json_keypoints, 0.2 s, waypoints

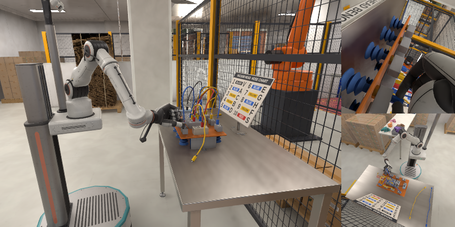R 613 -431 1010, 93 -25 -28, 27 96 4, 0, tips 24 52 154, 26 79 157, 9 64 89, -15 61 79, -32 59 72. Base. Camera 205 -1385 1368, 31 91 -28, 95 -32 -1
{"arm": {"points": [501.4, -400.6, 1042.7, 610.1, -440.2, 1009.3, 615.5, -421.0, 1010.0], "thumb": [23.5, 51.6, 154.1], "index": [25.9, 79.4, 156.6], "middle": [8.8, 64.1, 89.2], "ring": [-14.8, 60.8, 79.4], "little": [-31.6, 59.1, 72.2]}, "base": [0.0, 0.0, 0.000]}

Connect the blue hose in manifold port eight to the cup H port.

{"arm": {"points": [499.4, -400.7, 1033.4, 607.9, -440.7, 1000.0, 613.5, -420.9, 1000.8], "thumb": [27.7, 73.6, 142.3], "index": [30.9, 57.0, 142.6], "ring": [-15.1, 61.0, 78.9], "little": [-30.4, 59.1, 72.9]}, "base": [0.0, 0.1, 0.000]}
